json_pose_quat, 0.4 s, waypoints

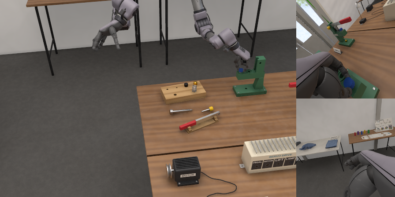R 722 -307 497, 69 -13 -71, -27 -96 -9, 96, tips 15 -12 123, 26 105 124, 5 106 125, -16 106 122, -40 102 103. L 533 447 172, 0 0 -100, -43 -91 0, 7, tips 12 -32 123, 22 -63 125, 5 -44 70, -11 -41 62, -27 -38 56. Base. Camera 2187 -235 1330, -78 6 -62, 11 99 -4
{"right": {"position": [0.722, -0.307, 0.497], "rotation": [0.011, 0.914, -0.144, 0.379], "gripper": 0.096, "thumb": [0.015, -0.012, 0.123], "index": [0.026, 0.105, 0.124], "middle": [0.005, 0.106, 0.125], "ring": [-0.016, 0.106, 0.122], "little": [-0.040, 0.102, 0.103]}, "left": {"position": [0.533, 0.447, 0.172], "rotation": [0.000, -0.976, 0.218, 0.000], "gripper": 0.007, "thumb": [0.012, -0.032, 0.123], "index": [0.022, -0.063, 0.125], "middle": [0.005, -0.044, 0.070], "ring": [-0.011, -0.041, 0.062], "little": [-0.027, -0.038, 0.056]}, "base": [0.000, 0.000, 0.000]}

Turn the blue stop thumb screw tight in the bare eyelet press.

{"left": {"position": [0.533, 0.449, 0.173], "rotation": [0.001, -0.901, 0.434, 0.002], "gripper": 0.000, "thumb": [0.019, -0.065, 0.108], "index": [0.019, -0.029, 0.108], "middle": [0.005, -0.044, 0.066], "ring": [-0.011, -0.041, 0.058], "little": [-0.027, -0.038, 0.053]}}
